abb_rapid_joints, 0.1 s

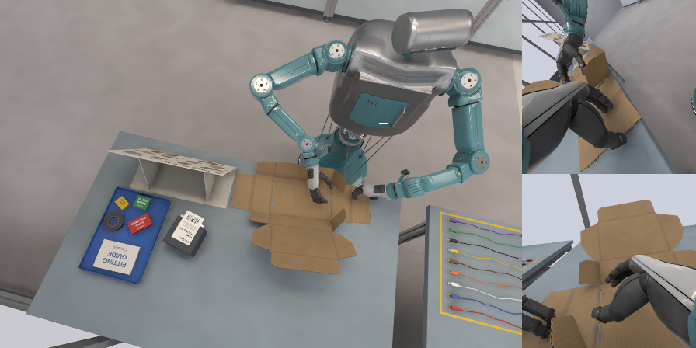R joints 76 60 -96 118 10 -31 132, 516 -135 929, 19 74 -65, 97 -23 1, 55, tips 15 12 125, 21 81 126, 4 82 125. L joints 64 29 -68 94 -100 61 148, 470 29 877, 2 -3 -100, -8 100 -3, 55, tips 15 -12 124, 21 -81 126, 4 -82 126. Torso joints 300. Base. Camera 979 -336 2056, -39 -7 -92, -24 97 3
T_ROB_R: MoveAbsJ [75.5,59.5,-95.9,118.1,10.4,-31.5,132.3], vmax, fine, tool0;
T_ROB_R: g_MoveTo 54.8;
T_ROB_R: Set_thumb [14.7,11.8,124.8];
T_ROB_R: Set_index [20.8,81.5,125.6];
T_ROB_R: Set_middle [3.9,81.8,125.4];
T_ROB_L: MoveAbsJ [64.2,28.6,-68.1,93.6,-100.2,61.3,148.2], vmax, fine, tool0;
T_ROB_L: g_MoveTo 54.7;
T_ROB_L: Set_thumb [15.4,-12.0,124.2];
T_ROB_L: Set_index [21.4,-81.3,125.8];
T_ROB_L: Set_middle [4.4,-82.1,125.7];
Set_torso [300.3];
Set_base [0.0,0.0,0.0];

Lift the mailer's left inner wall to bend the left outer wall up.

T_ROB_R: MoveAbsJ [75.4,66.6,-96.8,114.9,12.1,-18.4,129.7], vmax, fine, tool0;
T_ROB_R: Set_thumb [14.1,11.8,124.7];
T_ROB_R: Set_middle [3.8,82.4,125.9];
T_ROB_L: MoveAbsJ [64.0,28.2,-68.8,92.9,-101.0,61.6,148.5], vmax, fine, tool0;
T_ROB_L: g_MoveTo 57.0;
T_ROB_L: Set_thumb [15.6,-12.0,124.2];
T_ROB_L: Set_index [22.0,-87.3,126.1];
T_ROB_L: Set_middle [4.2,-80.9,126.1];
Set_base [0.2,0.0,0.0];
